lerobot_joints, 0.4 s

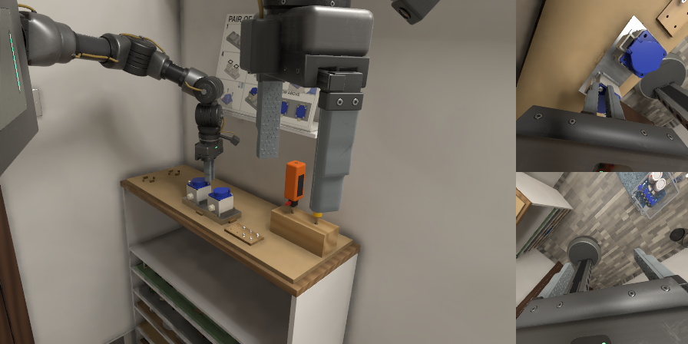R joints -28 136 36 114 -71 35 145, 442 -395 467, 0 0 -100, 0 -100 0, 110. L joints 82 49 -106 77 -67 -1 80, 545 448 120, 1 0 -100, -63 -78 -1, 14. Torso joints 917. Base. Camera 316 -661 570, 32 88 -35, 95 -32 5
{"right_j1.pos": -27.6, "right_j2.pos": 135.6, "right_j3.pos": 36.4, "right_j4.pos": 114.1, "right_j5.pos": -71.3, "right_j6.pos": 35.2, "right_j7.pos": 145.2, "right_grip.pos": 100, "left_j1.pos": 81.8, "left_j2.pos": 48.6, "left_j3.pos": -105.5, "left_j4.pos": 76.5, "left_j5.pos": -67.2, "left_j6.pos": -0.9, "left_j7.pos": 79.9, "left_grip.pos": 12, "t1.pos": 917.0, "forward.pos": 0.0, "left.pos": 0.0, "turn_left.pos": 0.0}

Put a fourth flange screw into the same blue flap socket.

{"right_j1.pos": -27.8, "right_j2.pos": 135.7, "right_j3.pos": 36.3, "right_j4.pos": 113.8, "right_j5.pos": -71.2, "right_j6.pos": 35.3, "right_j7.pos": 145.1, "right_grip.pos": 100, "left_j1.pos": 82.3, "left_j2.pos": 40.4, "left_j3.pos": -104.5, "left_j4.pos": 82.7, "left_j5.pos": -68.5, "left_j6.pos": -8.6, "left_j7.pos": 81.3, "left_grip.pos": 15, "t1.pos": 916.9, "forward.pos": 0.0, "left.pos": 0.0, "turn_left.pos": 0.0}
